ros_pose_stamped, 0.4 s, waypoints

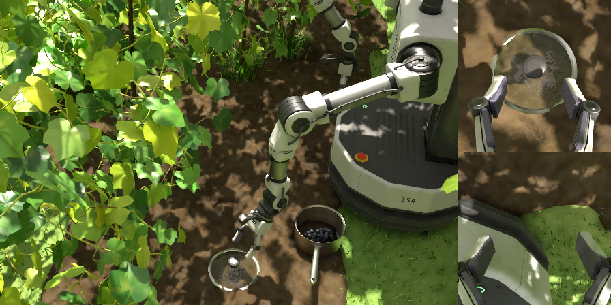R 268 -252 262, 0 1 -100, -4 -100 -1, 96. L 527 527 110, 40 40 -82, 71 -70 0, 68. Camera 326 1671 1603, 16 -72 -67, -98 -22 0
right_pose: {position: {x: 0.2685, y: -0.2521, z: 0.2617}, orientation: {x: -1.000, y: 0.021, z: 0.001, w: 0.004}}
right_gripper: {position: 0.0960}
left_pose: {position: {x: 0.5266, y: 0.5271, z: 0.1098}, orientation: {x: -0.881, y: -0.367, z: -0.275, w: 0.114}}
left_gripper: {position: 0.0682}

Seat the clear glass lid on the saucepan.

right_pose: {position: {x: 0.2684, y: -0.2521, z: 0.2617}, orientation: {x: -1.000, y: 0.020, z: 0.001, w: 0.004}}
left_pose: {position: {x: 0.5525, y: 0.5504, z: 0.0539}, orientation: {x: -0.882, y: -0.362, z: -0.279, w: 0.117}}
